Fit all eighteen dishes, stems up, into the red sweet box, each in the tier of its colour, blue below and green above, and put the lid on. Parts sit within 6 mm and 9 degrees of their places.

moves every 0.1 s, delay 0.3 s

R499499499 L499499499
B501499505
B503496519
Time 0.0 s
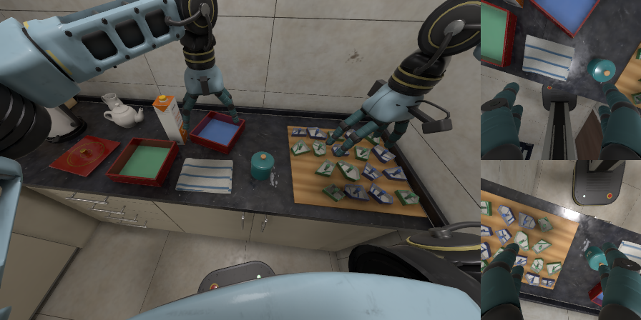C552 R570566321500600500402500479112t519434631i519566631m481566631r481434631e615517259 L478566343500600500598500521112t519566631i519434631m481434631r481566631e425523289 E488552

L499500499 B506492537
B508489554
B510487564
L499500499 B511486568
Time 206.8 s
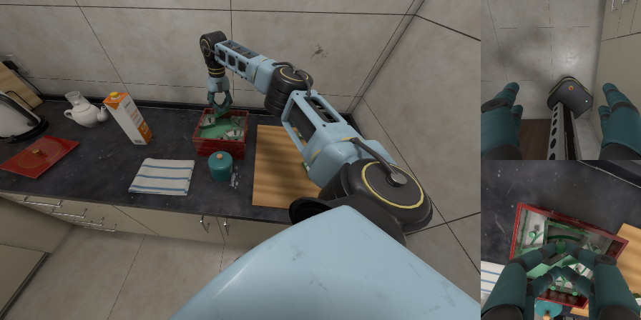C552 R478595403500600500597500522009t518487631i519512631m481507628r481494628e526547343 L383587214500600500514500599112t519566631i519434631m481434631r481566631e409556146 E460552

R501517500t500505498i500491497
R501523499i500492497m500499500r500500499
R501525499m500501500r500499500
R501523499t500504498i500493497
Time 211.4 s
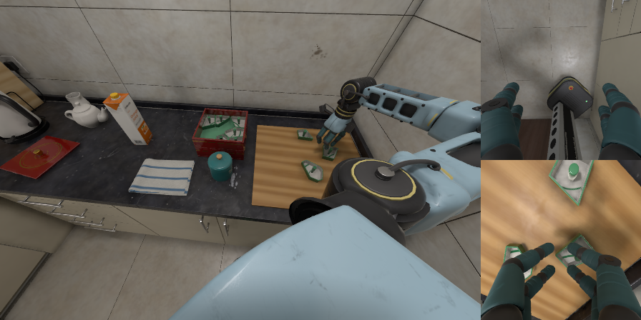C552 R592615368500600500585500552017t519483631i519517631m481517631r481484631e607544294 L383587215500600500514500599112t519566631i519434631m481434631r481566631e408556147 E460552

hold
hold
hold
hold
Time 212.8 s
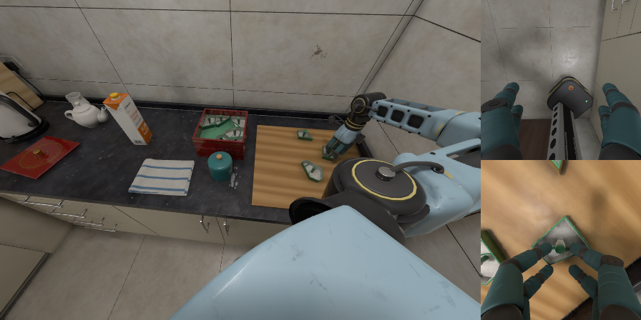C552 R598624365500600500585500553023t519480631i519520631m481519631r481481631e607545293 L383587215500600500514500599112t519566631i519434631m481434631r481566631e408556147 E460552

hold
Rt500505500i500494500m500495500r500505500
Rt500501500i500498500m500499500r500502500
Rt500504499i500493498m500494498r500507498
Rt500508497i500487494m500488495r500513495
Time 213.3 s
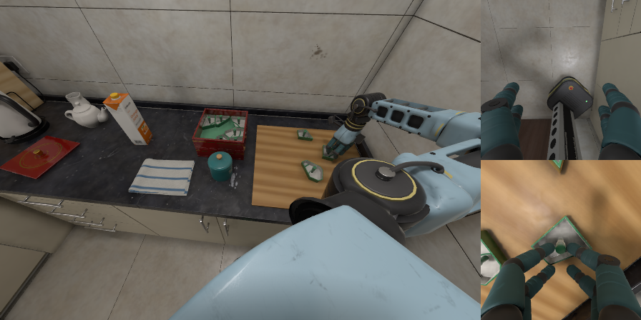C552 R598624365500600500585500553013t519485631i519514631m481515631r481485631e607545293 L383587215500600500514500599112t519566631i519434631m481434631r481566631e408556147 E460552

Rt500511495i500483492m500484493r500516493
Rt500510496i500485493m500488495r500511495
R500492500
R500479500i500485493
R491467500500497500500
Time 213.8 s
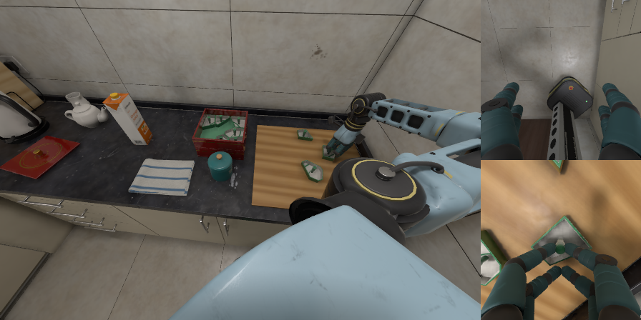C552 R598624365500600500585500553008t519487630i519512630m481506628r481494628e607545293 L383587215500600500514500599112t519566631i519434631m481434631r481566631e408556146 E460552

R474458501500493500500i500485494
R454460503500486500500
R439469505499479500500e496502516
R430478507499472500500
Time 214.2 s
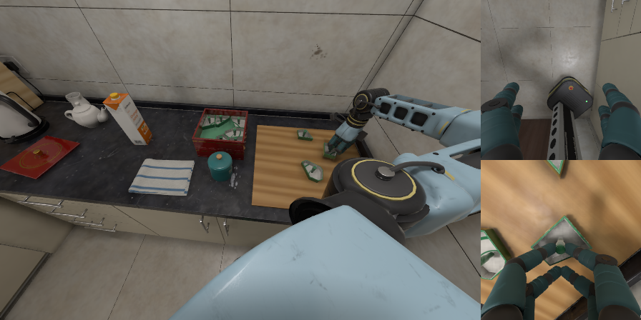C552 R597617365500600500584500554008t519487630i519512630m481506628r481494628e607543292 L383587215500600500514500599112t519566631i519434631m481434631r481566631e408556146 E460552

R426483508499469501500
R425484508500467501500i500486494m500493497r500507497
R425484508500467501500t500509497
R424484508500467501500r500506497
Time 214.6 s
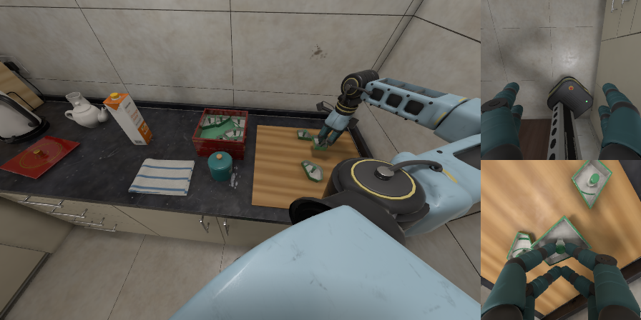C552 R577607367501600500569500573008t519487630i519512631m481506628r481494628e605544299 L383587215500600500514500599112t519566631i519434631m481434631r481566631e408556147 E460552

R424484508500468501500t500508497m500494497
R424484508500468501500i500487494
R423484508500468501500i500488495m500495498r500505498
R423486508500467501500t500507497
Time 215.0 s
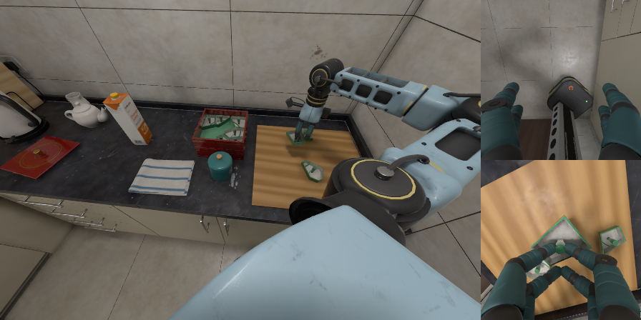C552 R552602370501600500537500593008t519487630i519512631m481506628r481494628e599546313 L383587215500600500514500599112t519566631i519434631m481434631r481566631e408556146 E460552

R422490508500467501500
R421493508500467501500m500496498r500504498
R420497508500468501500e439506539
R419498508500468501500
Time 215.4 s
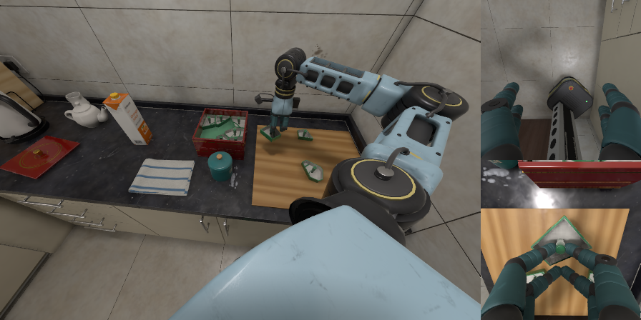C552 R527597373501600500500500600008t519487630i519512631m481506628r481494628e585549329 L383587215500600500514500599112t519566631i519434631m481434631r481566631e408556146 E460552

R419499508501468501500m500495498r500505498
R419499508501468501500
R419500507501470501500
R427500506501476501500
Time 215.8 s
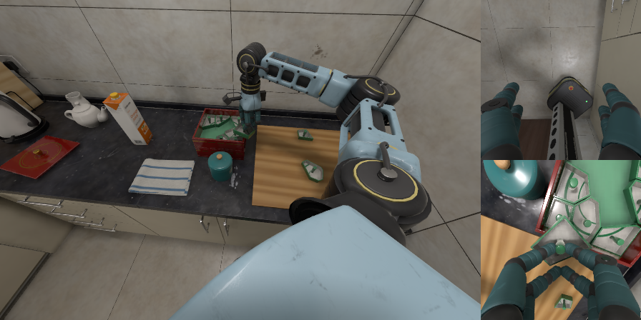C552 R500596376501600499463501593008t519487630i519512631m481506628r481494628e563551341 L383587215500600500514500599112t519566631i519434631m481434631r481566631e408556146 E460552

R442500504501484501500
R462499503501491501500
R481499501
R494500501
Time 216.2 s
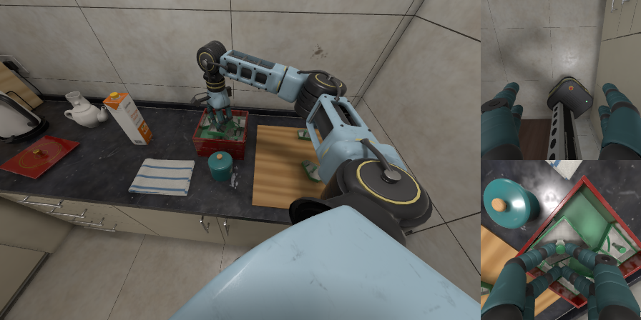C552 R474596379501600499436501576008t519487630i519512631m481506628r481494628e539551345 L383587215500600500514500599112t519566631i519434631m481434631r481566631e409556146 E460552

hold
hold
hold
hold
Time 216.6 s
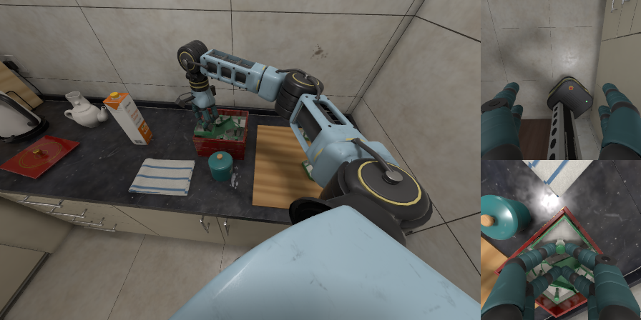C552 R467596379501600500431500573008t519487630i519512631m481506628r481494628e534551345 L383587214500600500514500599112t519566631i519434631m481434631r481566631e409556146 E460552

hold
R502499500
hold
R502499500
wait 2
R501501499500502500500
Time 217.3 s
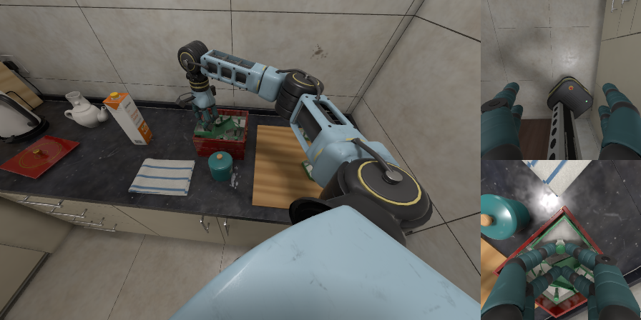C552 R467596380500600500432500573008t519487630i519512631m481506628r481494628e534551345 L383587215500600500514500599112t519566631i519434631m481434631r481566631e409556146 E460552

R500505498
R500516498500502500500
R500526499
R501523499
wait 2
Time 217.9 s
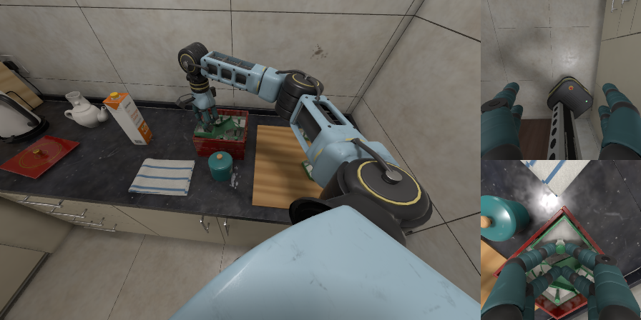C552 R467599379501600500433500574008t519487630i519512631m481506628r481494628e534552345 L383587215500600500514500599112t519566631i519434631m481434631r481566631e409556146 E460552

hold
hold
R501500501501501501500
hold
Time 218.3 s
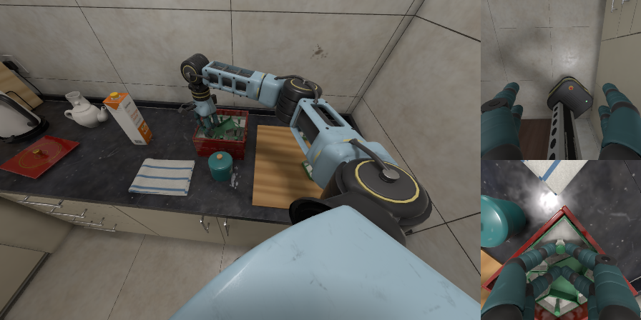C552 R467603379500600500433500574008t519487630i519512631m481506628r481494628e535554344 L383587215500600500514500599112t519566631i519434631m481434631r481566631e409556146 E460552

hold
R501501500
R501506499
R501511499
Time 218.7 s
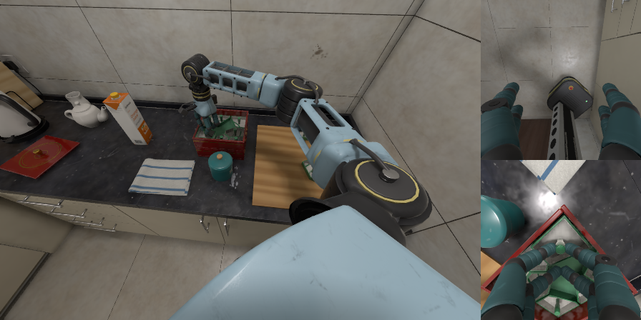C552 R467604379500600501434499575008t519487630i519512631m481506628r481494628e535554344 L383587215500600500514500599112t519566631i519434631m481434631r481566631e409556146 E460552

R501514499
R501513499
R501510499
R501507499
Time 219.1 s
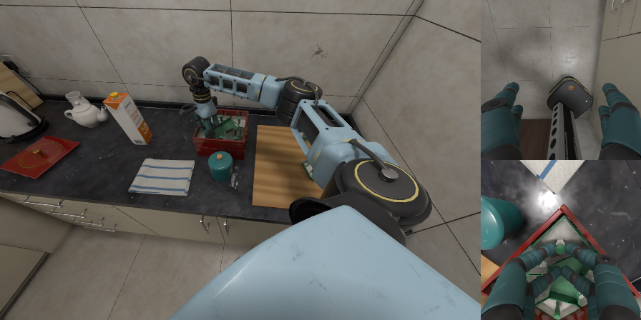C552 R467607379500600501434499575008t519487630i519512631m481506628r481494628e535555344 L383587215500600500514500599112t519566631i519434631m481434631r481566631e409556146 E460552

hold
hold
R501500499
hold
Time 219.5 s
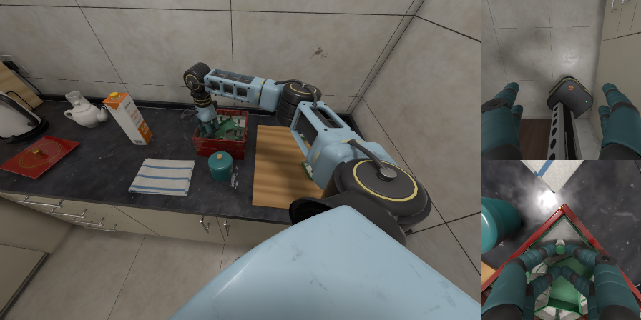C552 R467610379500600501434499575008t519487630i519512631m481506628r481494628e535556344 L383587215500600500514500599112t519566631i519434631m481434631r481566631e409556146 E460552

hold
Rt500504499i500494498m500497499r500503499
Rt500499500i500499500m500501500r500501500
Rt500498500i500502500m500502500r500498500
Rt500497500i500503500m500503500r500497500
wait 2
R501493500i500502500m500505501r500495501
R502480500m500506502r500494502
R514471501500504500500r500494502
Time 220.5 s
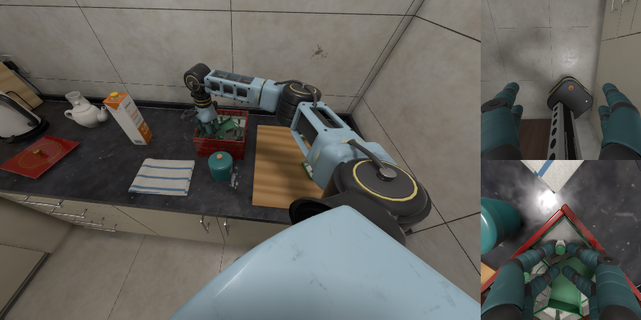C552 R467610379500600501434499575015t519484631i519515631m481510629r481491629e535556344 L383587215500600500514500599112t519566631i519434631m481434631r481566631e409556146 E460552

R537471502500511500500m500504501
R560479502500521500500r500497501
R576488503500532500500t500499501m500502501
R582495502500539499500
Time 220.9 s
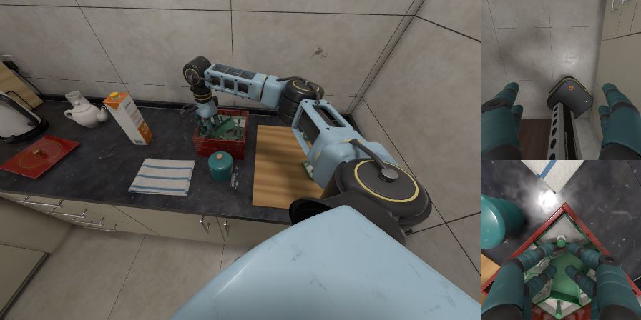C552 R471603380500600501437499577017t519484631i519517631m481515630r481485631e539554345 L383588215500600500514500599112t519566631i519434631m481434631r481566631e409556146 E460552

R583499501499544499500
R582500500499545499500
R581500500499546499500
R579502496499545499500
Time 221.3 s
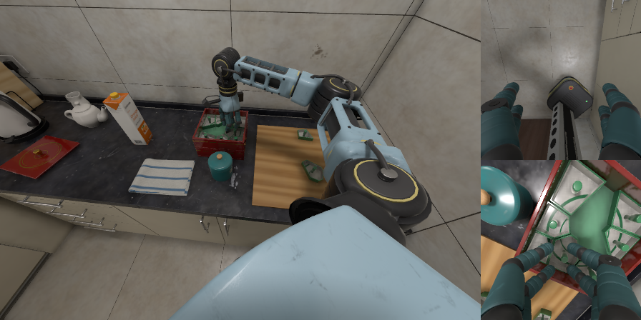C552 R495600380500600501471499596018t519483631i519517631m481517631r481483631e561553342 L383587215500600500514500599112t519566631i519434631m481434631r481566631e408556146 E460552

R577507490500545499500
R573512478500545499500
R567516465500545500500
R562517455500545500500e549486445
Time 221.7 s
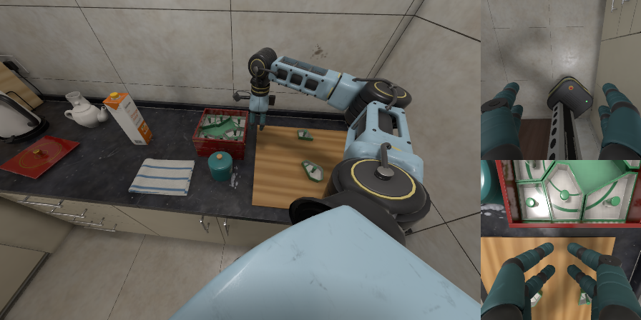C552 R521601379500600501523499597018t519483631i519517631m481517631r481483631e581551332 L383587215500600500514500599112t519566631i519434631m481434631r481566631e408556146 E460552

R558518449499545500500
R556519448499545500500
R555519448499545500500
R555519448499543500500e524484432
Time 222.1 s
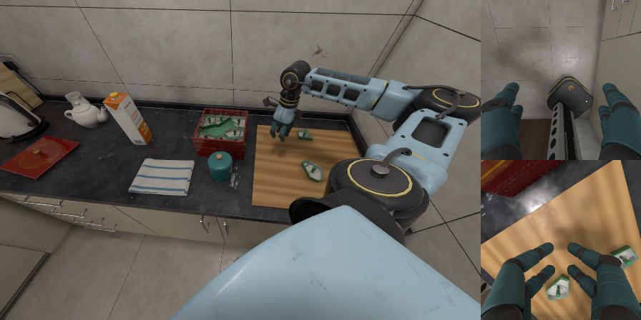C552 R543606367500600501568499573018t519483631i519517631m481517631r481483631e598546314 L383587215500600500514500599112t519566631i519434631m481434631r481566631e408556146 E460552

R554518449499541500500e518486431
R549517455499534500500e511488438
R540515464499523500500e505489451
R527511477499513500500e502493468
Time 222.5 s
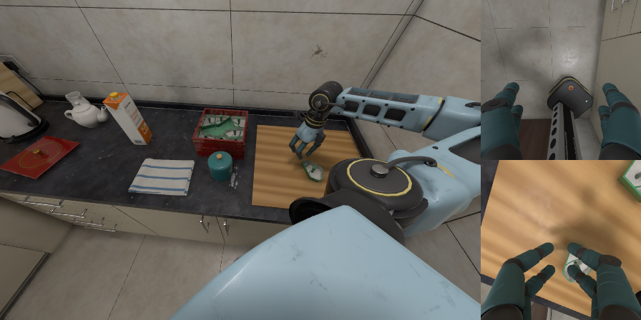C552 R561613350500600501595500531018t519483631i519517631m481517631r481483631e607540292 L383587215500600500514500599112t519566631i519434631m481434631r481566631e408556147 E460552

R515506488
hold
R501501499500500499500
hold
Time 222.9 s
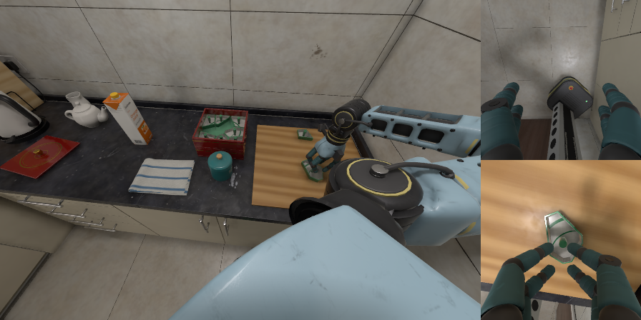C551 R571617341499600500599501510018t519483631i519517631m481517631r481483631e608537279 L383587215500600500514500599112t519566631i519434631m481434631r481566631e408556147 E460552

hold
hold
hold
hold
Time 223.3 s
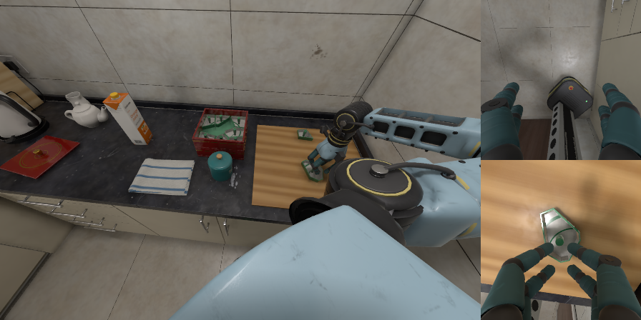C552 R572617340500600500599500510018t519483631i519517631m481517631r481483631e608537278 L383587215500600500514500599112t519566631i519434631m481434631r481566631e408556147 E460552

R500500500
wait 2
R499507500t500498500i500503500m500502500r500497500
R499514500
R499519500i500502500
R499518500
R500512500
